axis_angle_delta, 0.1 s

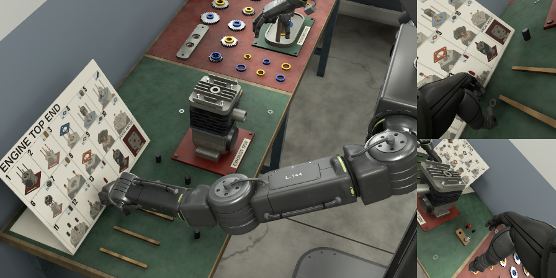R 455 -289 1065, -1 0 -100, 97 26 -1, 74, tips 12 -4 105, 20 83 105, 5 83 106, -8 34 55, -18 33 50. L 676 254 814, 0 0 -100, -87 50 0, 16, tips 14 -20 90, 14 -59 91, 5 -37 62, -9 -34 56, -18 -33 50. Base. Camera 150 930 1954, 26 -63 -73, -92 -38 1

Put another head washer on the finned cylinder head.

right position: 0.0 0.0 0.0; gripper: 7.3; thumb: 0.0 0.0 0.0; index: 0.0 -0.1 0.0; middle: -0.1 0.0 0.0; ring: 0.0 0.0 0.0; little: 0.0 0.0 0.0
left position: 0.0 0.0 -1.6; rotation: 0.80 0.56 0.22 0.3; gripper: 1.6; thumb: 0.0 0.0 0.0; index: 0.0 0.0 0.0; middle: 0.0 0.0 0.0; ring: 0.0 0.0 0.0; little: 0.0 0.0 0.0
base: 0.0 0.0 0.0
